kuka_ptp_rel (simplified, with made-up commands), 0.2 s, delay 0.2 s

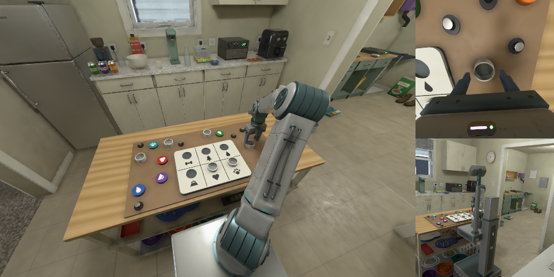R joints 52 36 22 95 -16 53 -22, 498 -316 60, -1 0 -100, -2 -100 0, 68. Torso joints 414. Base. Camera 2 125 650, 69 -22 -69, -30 -95 0

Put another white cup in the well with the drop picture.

PTP_REL {A1 -0.25, A2 0.84, A3 -0.37, A4 0.34, A5 -0.34, A6 -1.18, A7 0.25}
